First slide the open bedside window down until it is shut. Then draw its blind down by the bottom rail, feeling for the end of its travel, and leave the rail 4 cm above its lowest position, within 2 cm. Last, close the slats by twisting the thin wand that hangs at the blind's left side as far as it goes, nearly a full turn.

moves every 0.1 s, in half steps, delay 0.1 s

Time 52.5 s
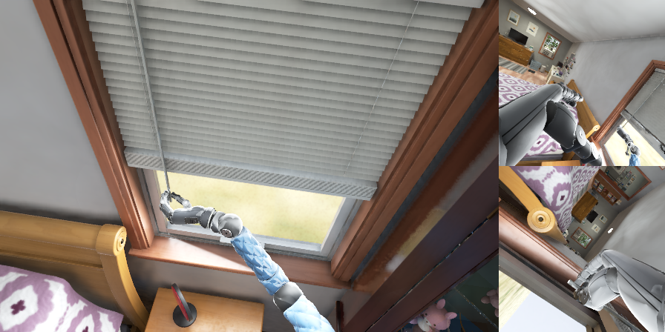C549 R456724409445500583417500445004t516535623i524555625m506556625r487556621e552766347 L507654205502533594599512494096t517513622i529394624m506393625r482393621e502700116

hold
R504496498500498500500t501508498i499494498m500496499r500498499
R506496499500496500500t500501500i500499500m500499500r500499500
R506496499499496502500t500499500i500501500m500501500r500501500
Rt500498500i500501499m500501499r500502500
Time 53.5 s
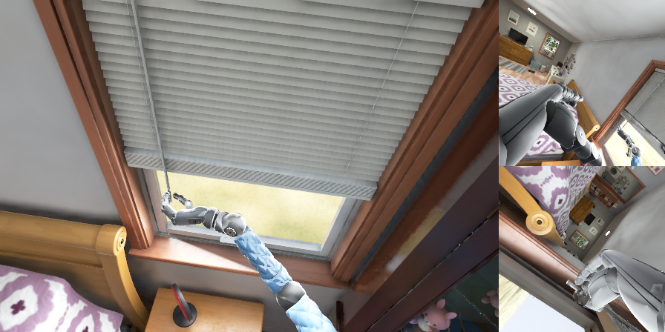C549 R458724407442500582418500442013t516531623i525561625m506561625r486560621e554766348 L507654205502533594599512494096t517513622i529394624m506393625r482393621e502700116

R524496448t500482501i502518500m500514500r499515500
R519498434t501483500i501515500m500515500r498518500
R514498421t501490500m500513500r499512500e497534473
R510496416r499508500e491534468
R509496414t500499500e488530469
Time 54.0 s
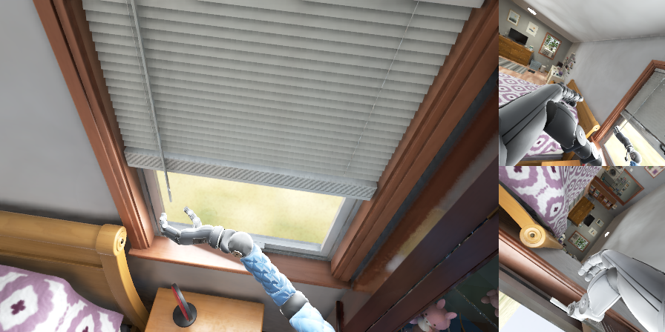C549 R463724389442500582418500442059t517509624i527584624m506583625r484583621e558774343 L507654204502533594599512494096t517513622i529394624m506393625r482393621e502700116

R509498414e489528472
R510496420e487524473
R506496435e488516476
R506496452e489510482
R504498471
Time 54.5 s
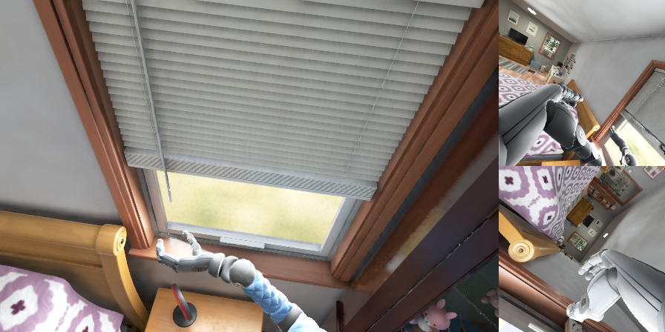C549 R464724369442500582418500442060t517508624i527585624m506585625r484585621e555781336 L507654204502533594599512494096t517513622i529394624m506393625r482393621e502700116

R502498487
hold
hold
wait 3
R500496500
hold
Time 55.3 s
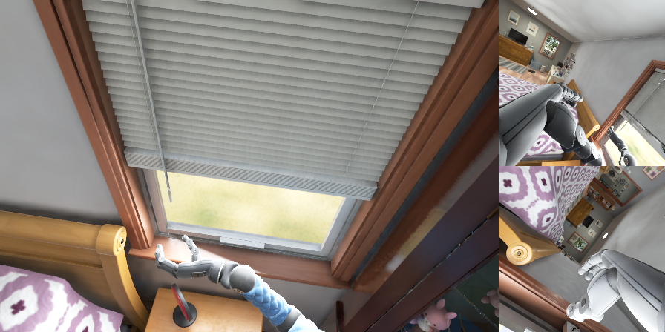C549 R464724366442500582418500442060t517508624i527585624m506585625r484585621e554782334 L507654204502533594599512494096t517513622i529394624m506393625r482393621e502700116

hold
hold
hold
hold
hold
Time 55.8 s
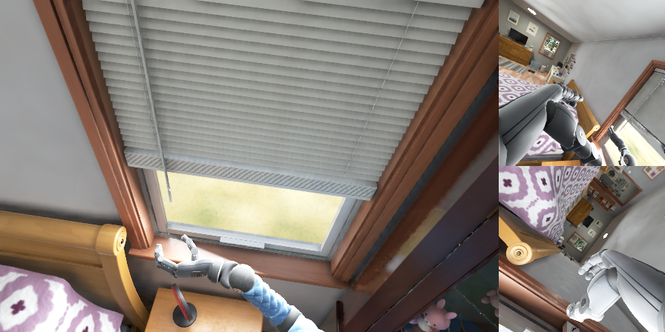C549 R464724367442500582418500442060t517508624i527585624m506585625r484585621e554782334 L507654204502533594599512494096t517513622i529394624m506393625r482393621e502700116

hold
hold
hold
hold
hold
